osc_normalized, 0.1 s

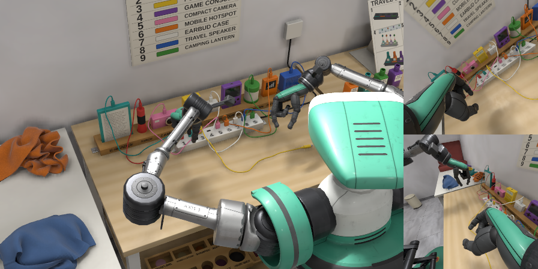R 501 -87 171, -58 37 -72, 57 82 -4, 14, tips 15 26 124, 15 67 125, 7 44 74, -10 40 66, -21 39 60. L 558 202 182, -1 -2 -100, -100 3 1, 11, tips 15 -28 124, 15 -66 125, 6 -43 75, -10 -40 66, -21 -39 60. Base. Camera -598 686 1324, 68 -30 -67, -40 -91 1

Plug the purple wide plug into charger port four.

[-0.023, -0.039, -0.016, -0.067, 0.001, -0.142, 0.72, 0.000, 0.000, 0.000, 0.000, 0.000, 0.000, 0.000, 0.000, 0.000, 0.000, 0.000, 0.000, 0.000, 0.000, 0.000, -0.015, -0.019, 0.016, -0.047, 0.030, -0.053, 0.76, 0.000, 0.000, 0.000, 0.000, 0.000, 0.000, 0.000, 0.000, 0.000, 0.000, 0.000, 0.000, 0.000, 0.000, 0.000, 0.000, 0.000, 0.000]
